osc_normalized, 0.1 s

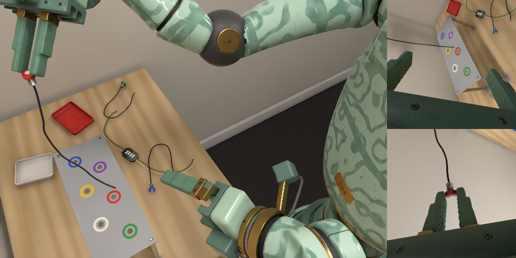R 643 -156 474, 34 72 -61, -90 43 1, 17. L 449 11 313, 54 -68 -50, -45 28 -85, 110. Base. Camera 483 211 755, -12 -60 -79, -98 19 0

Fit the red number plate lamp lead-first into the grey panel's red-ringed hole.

[0.008, 0.001, -0.012, 0.000, 0.000, 0.000, 0.74, 0.000, 0.000, 0.000, 0.000, 0.000, 0.000, -1.00, 0.000, 0.000, 0.000]
